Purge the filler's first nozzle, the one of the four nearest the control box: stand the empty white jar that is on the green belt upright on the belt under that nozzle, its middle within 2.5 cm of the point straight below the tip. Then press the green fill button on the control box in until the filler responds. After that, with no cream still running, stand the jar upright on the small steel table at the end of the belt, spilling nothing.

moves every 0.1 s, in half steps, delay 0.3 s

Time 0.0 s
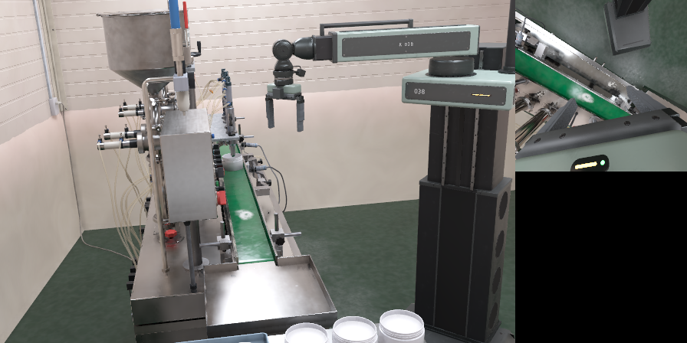C518 R521614698500600500578500438110e546547699

hold
R501500504497510500500
R503500513492528499500
R503498523485542497500
R503496529482550497500
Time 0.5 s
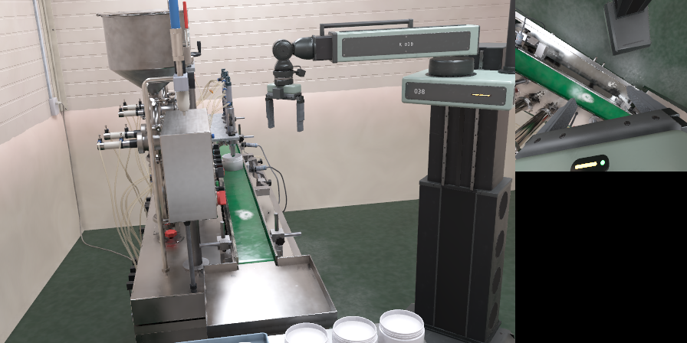C518 R521614699500600499577499436110e546547700

R502494534479560496500
R502492537475572494500
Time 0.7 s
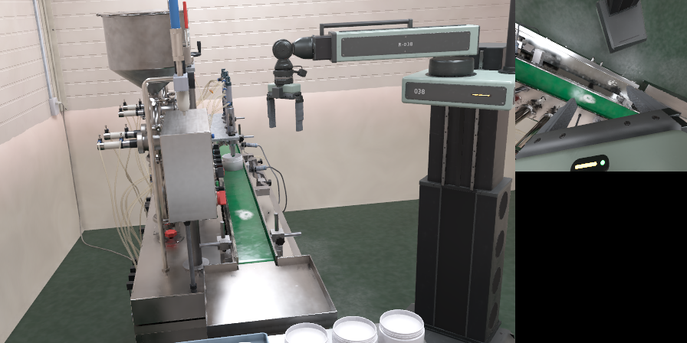C518 R521614701501600494565495425110e546547705

R498488542472578491500
R494484546471580490500
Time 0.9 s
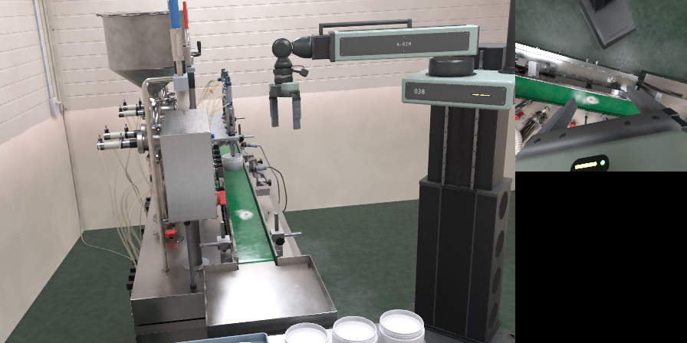C518 R521614705500599486547488413110e546547712

R489480550471578490500
R487478554470578488500
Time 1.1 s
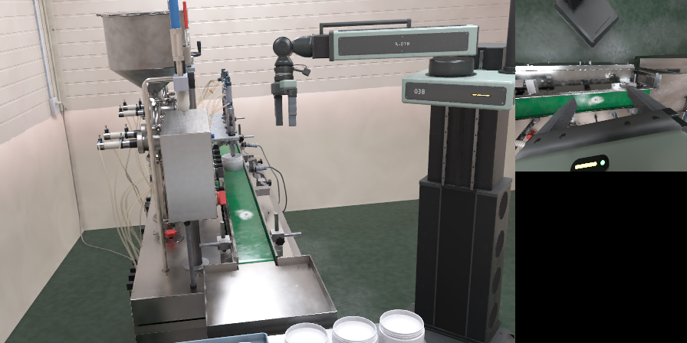C518 R521613709497597476519477405110e548548721

R485474558469578487500
R481472562467578485500
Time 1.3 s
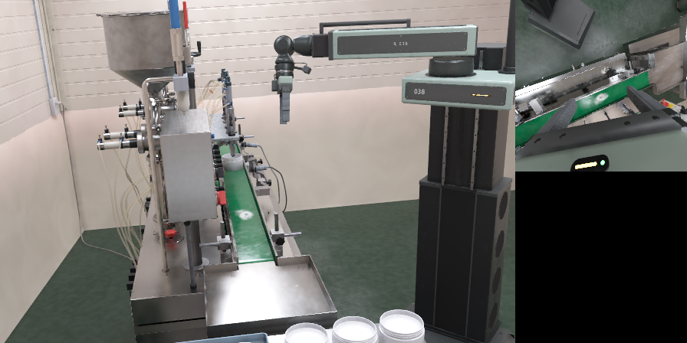C518 R520611713494595469496468405110e548548726

R476470568467578485500
R473468575466576486500
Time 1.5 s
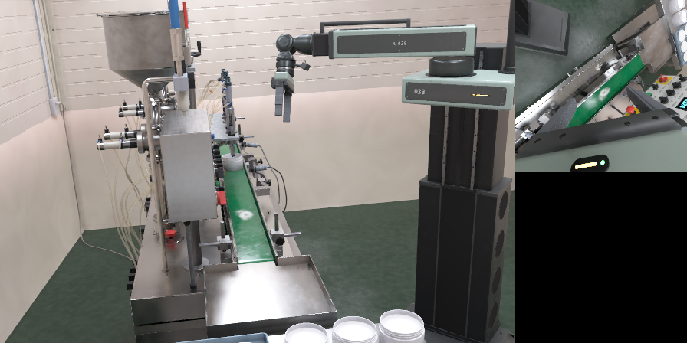C518 R518608721486590458460456419110e551548741

R473464584463576486500
R470464591460574486500
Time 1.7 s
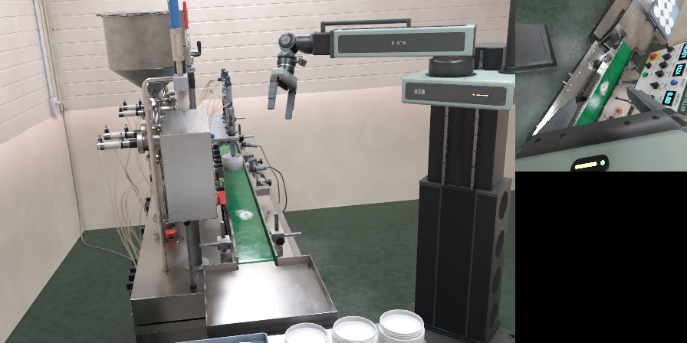C518 R516605728478585453436451441110e553547750

R467464599459572487500
R466462607460572489500
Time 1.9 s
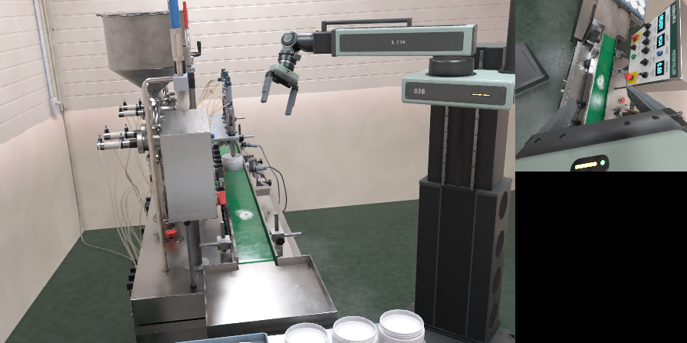C518 R513601738468580449420448469110e556547760

R466462614461568490500
R466464617461564493500
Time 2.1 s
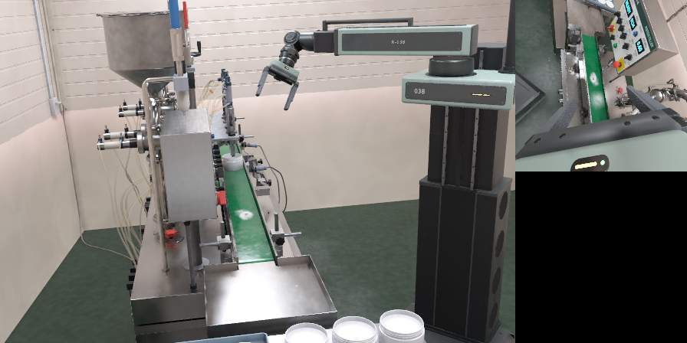C518 R509597748458574447413451500110e558548770

R464466621462560495500
R467468622465556495500
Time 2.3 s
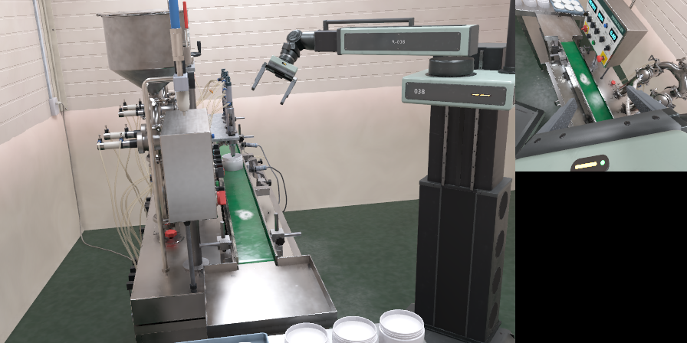C518 R505593761447568449415457530110e560547780

R468470623469552497500
R467472624470550498500
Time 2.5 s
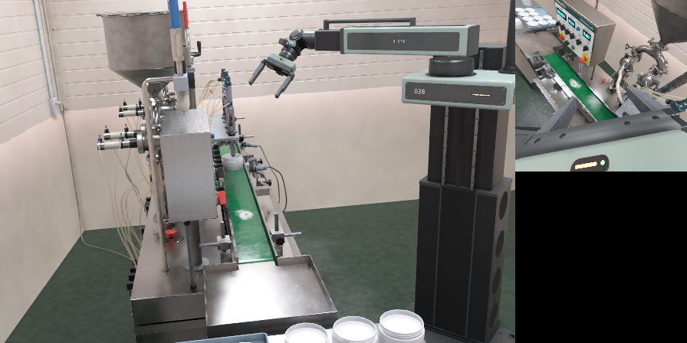C518 R501589774437562452424465555110e562548790

R467476624473546501500
R468478626477544503500
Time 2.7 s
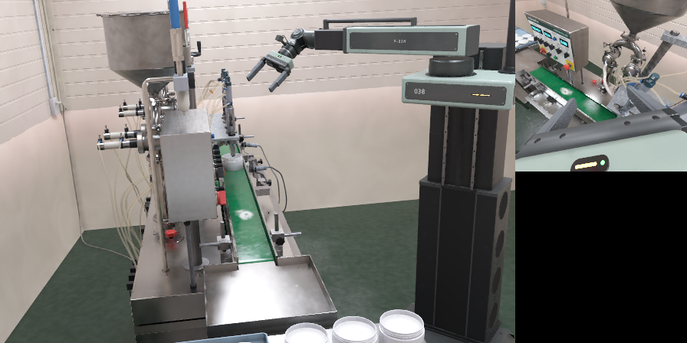C518 R499587785432559456433473569110e563547794

R467480624480542504500
R467482622483538504500
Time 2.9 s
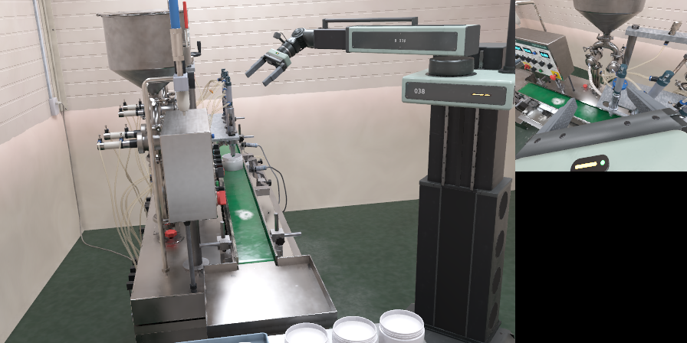C518 R494583802423553465450484585110e563547807

R469486608485532504500
R473490591490526503500
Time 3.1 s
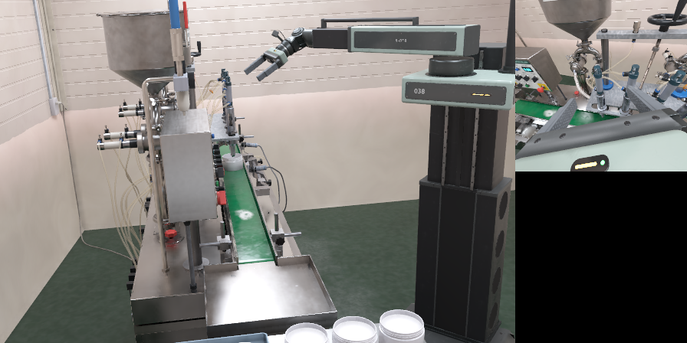C518 R491581816418550473464491593110e563547815

R478492572495522504500
R483494555497516503500
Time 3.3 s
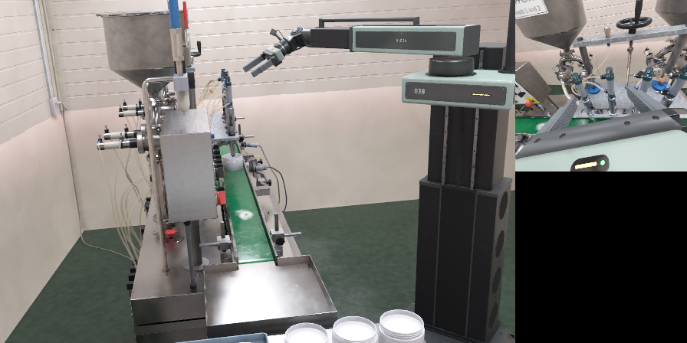C518 R488580825415548479473495596110e562547819

R489496534497510503500
R494498515
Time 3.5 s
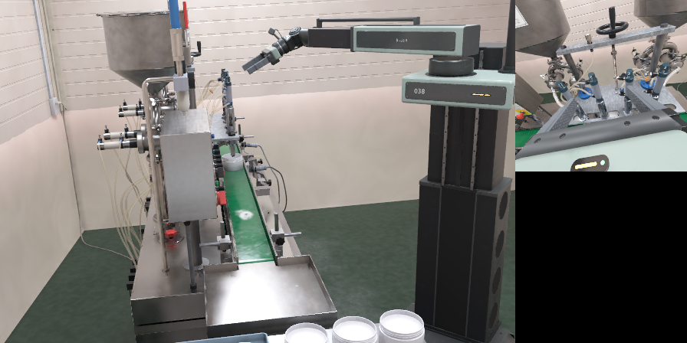C518 R485578837413546486484499599110e560547827

R498498501501502502500
hold
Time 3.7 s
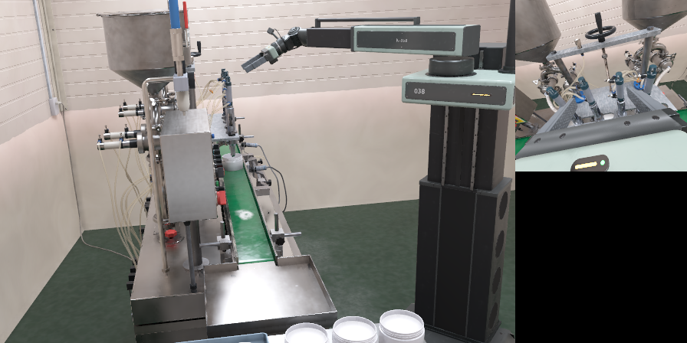C518 R484578841412546489488501599110e559547829

hold
R499504498
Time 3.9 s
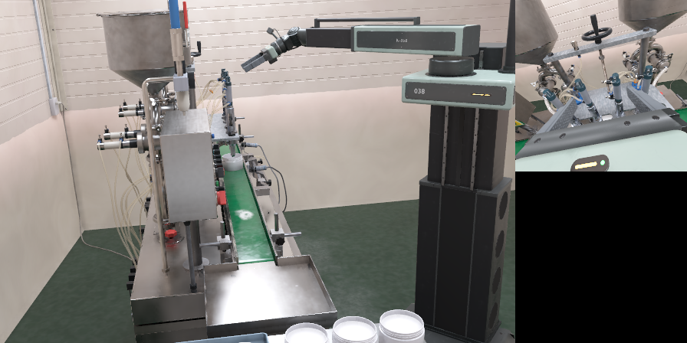C518 R483578841412546489488500599110e559547829

R499508498
R500514500e500514500
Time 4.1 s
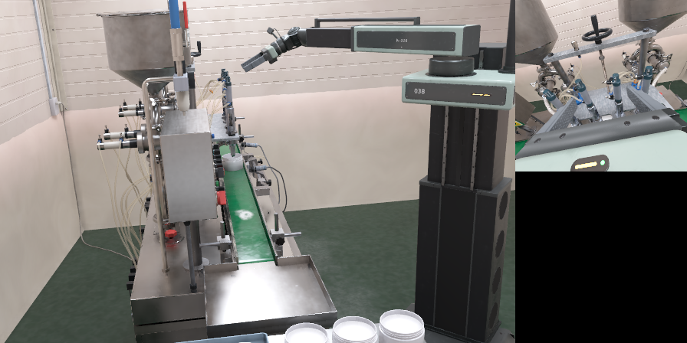C518 R483578841412545490488500599110e559547829

R500520500e500520500
R500530500e500528500
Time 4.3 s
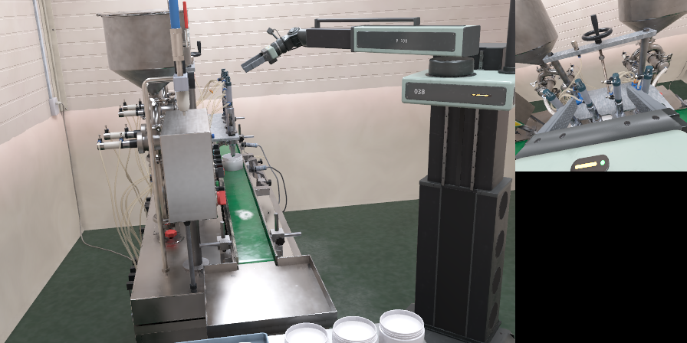C518 R483579841411545490488500599110e559548829

R500536500e500536500
R500542500e500540500
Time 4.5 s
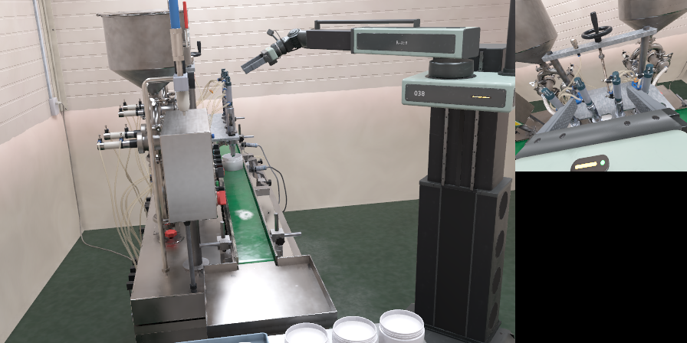C518 R483581841411545490488500599110e559550829

R500548500e497542500
R500554500e497544500
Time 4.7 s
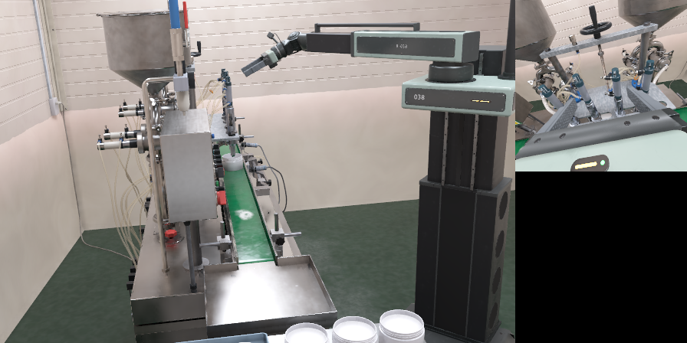C518 R483585841411545490488500599110e559554829

R499558498e494544499
R499554498e497544500
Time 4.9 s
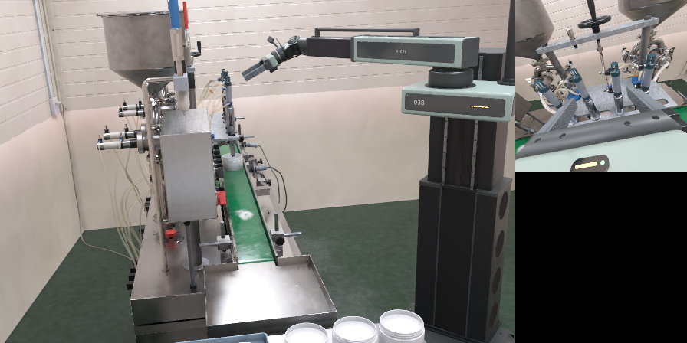C518 R483590841412546490488500599110e559559829

R500548500e500544500
R500548500e500544500
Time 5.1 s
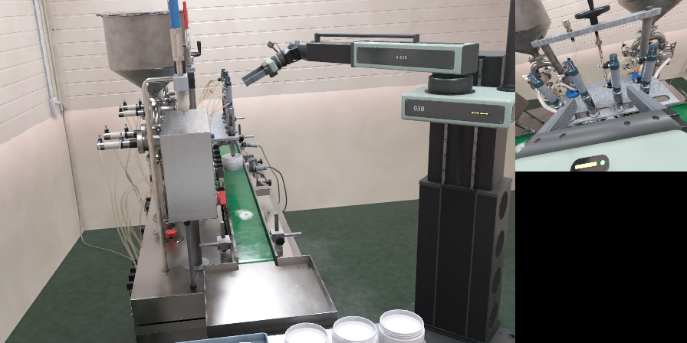C518 R483596841412547490489500599110e558564829

R500548500e500544500
R500548500e500542500
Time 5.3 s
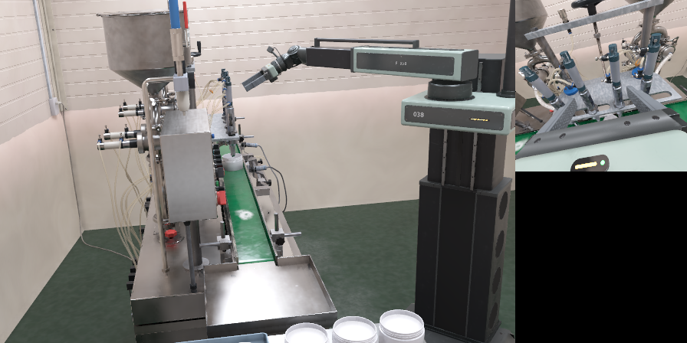C518 R483601841412547490488500599110e558569829

R502548499e500544500
R502548499e500542500
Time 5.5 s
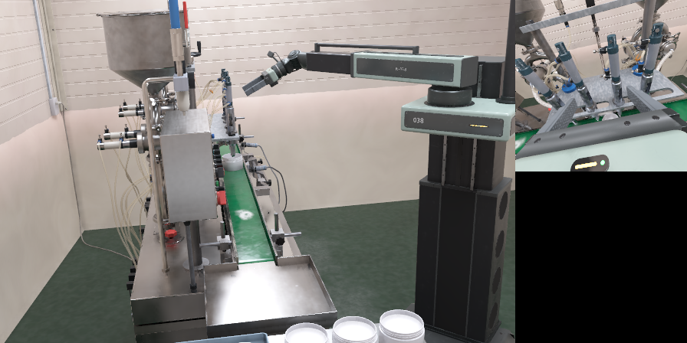C518 R483606841412547490488500599110e558574829

R500548500e500544500
R500550500e498544501
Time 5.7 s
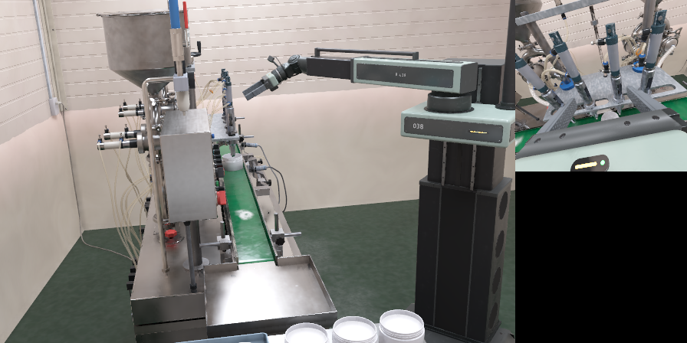C518 R483611841412547490488500599110e558579829

R500550500e498544501
R500550500e497544500
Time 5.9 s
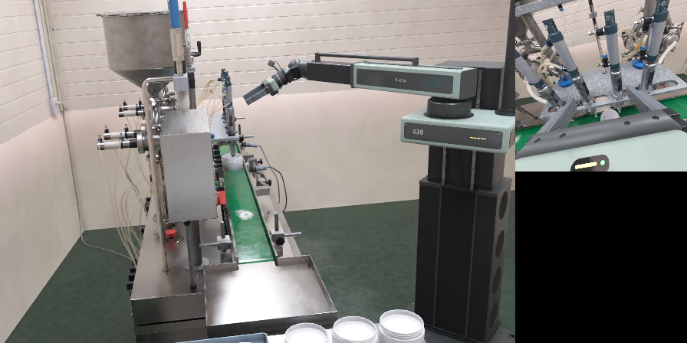C518 R483616841412547490488500599110e558584829

R500550500e497544500
R500550500e497544500
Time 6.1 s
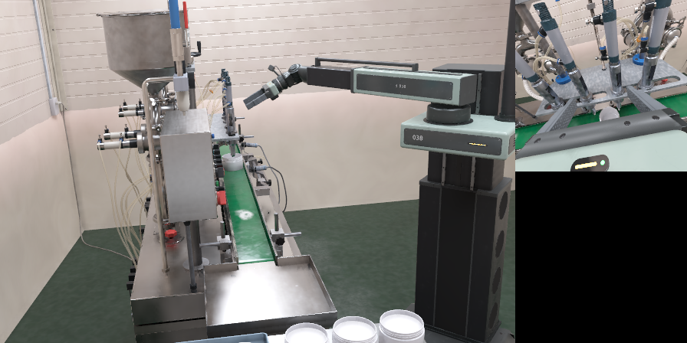C518 R483619841412547490488500599110e558587829

R499550498e497544500
R499550498e497544500
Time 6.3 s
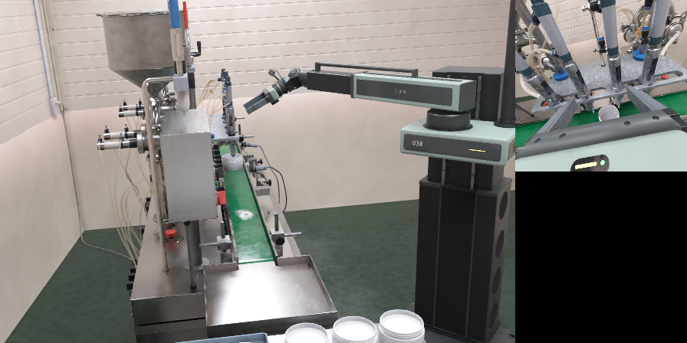C518 R483626841412547490489500599110e558594829

R500548500e500544500
R500548500e500544500
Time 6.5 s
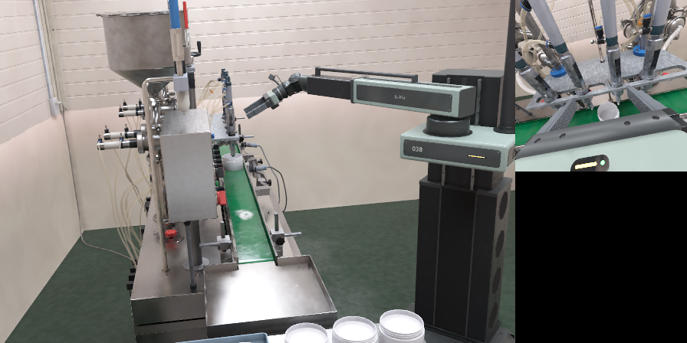C518 R483631841412547490488500599110e558599829

R500548500e500544500
R500550500e500544500
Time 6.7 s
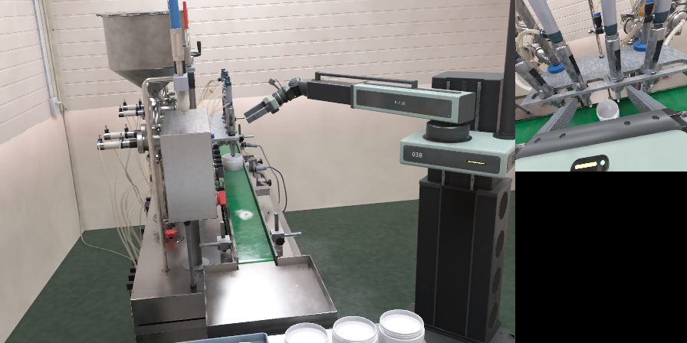C518 R483635841412547490488500599110e558602829

R500550500e498544501
R500548500e500544500
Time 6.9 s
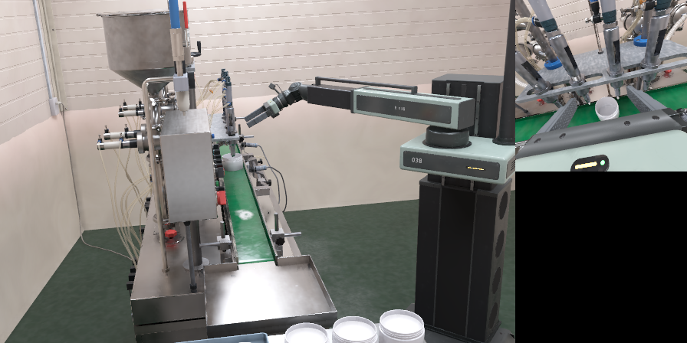C518 R483641841412547490488500599110e558609829

R500548500e500544500
R500548500e500544500
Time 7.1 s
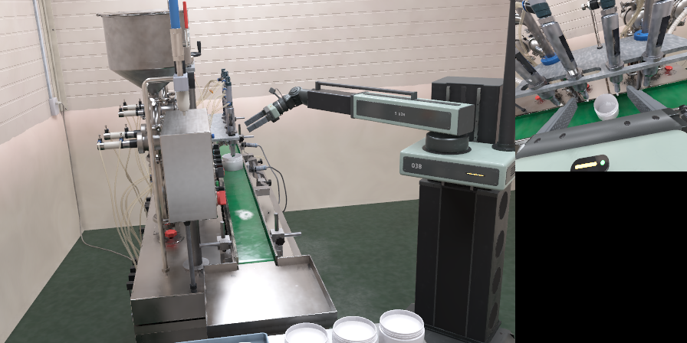C518 R483646841412547490488500599110e558614829

R500546500e500542500
R500548500e500544500
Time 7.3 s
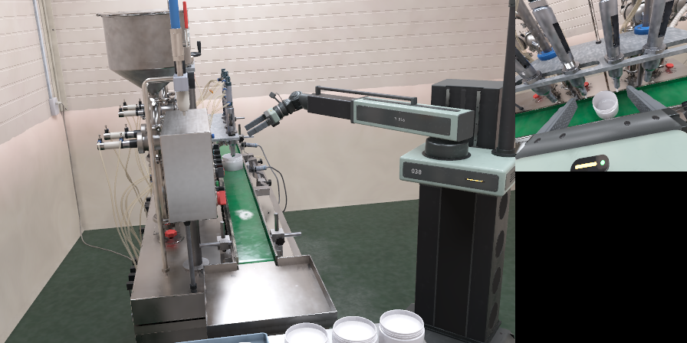C518 R483651841412547490488500599110e558619829

R500548500e500544500
R500544500e500544500
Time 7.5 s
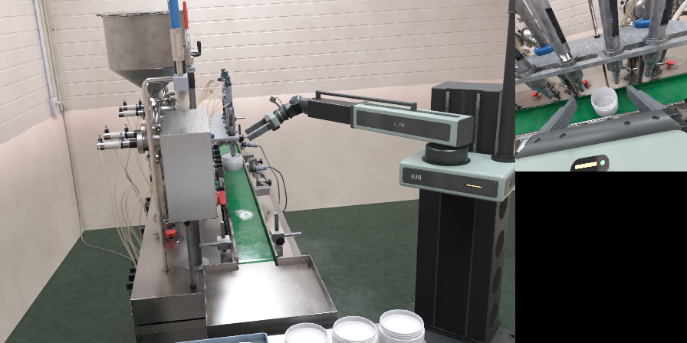C518 R483656841412547490488500599110e558624829

R500536500e503542500
R500528500e503532500
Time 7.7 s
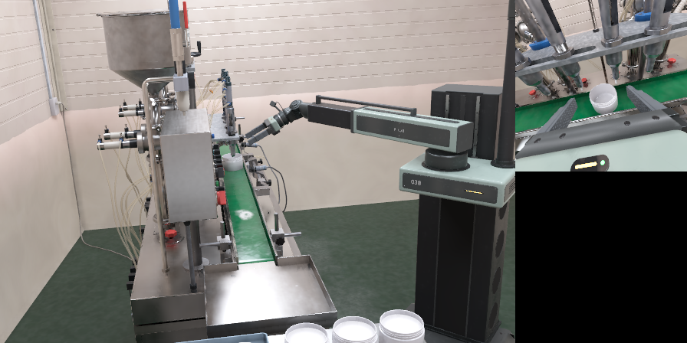C518 R483661841412547490488500599110e558629829

R500518500e500520500
R500510500e500508500
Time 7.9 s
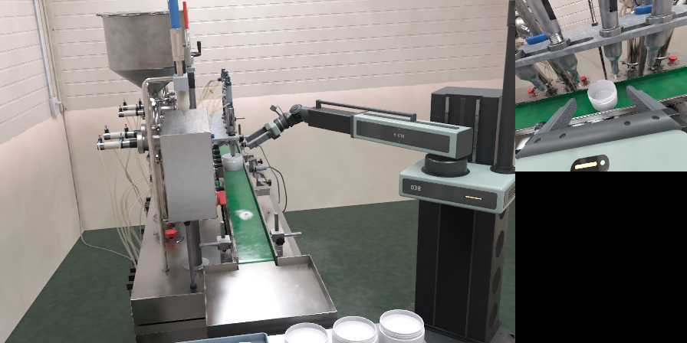C518 R483665841412546490488500599110e559634829

hold
hold
